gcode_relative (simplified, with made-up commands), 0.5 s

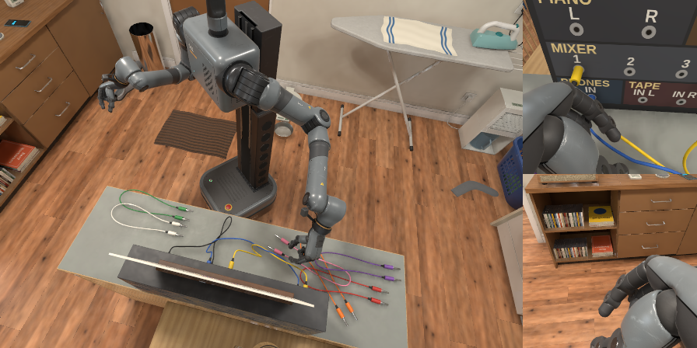R 483 -254 169, 46 30 -83, 32 -93 -16, 11, tips 17 27 124, 25 65 125, 6 44 75, -13 40 67. L 170 676 101, 44 -36 -82, -43 -89 16, 12, tips 17 -27 123, 25 -66 124, 6 -44 75, -13 -40 67. Base. Camera 456 823 1076, -32 -41 -85, -83 56 5

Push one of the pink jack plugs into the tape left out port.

T1 G91 G1 X0.0 Y0.0 Z0.0 A0.0 B0.0 C0.0 S11.1
T2 G91 G1 X3.3 Y-13.4 Z-39.4 A1.0 B-0.1 C-17.4 S12.0
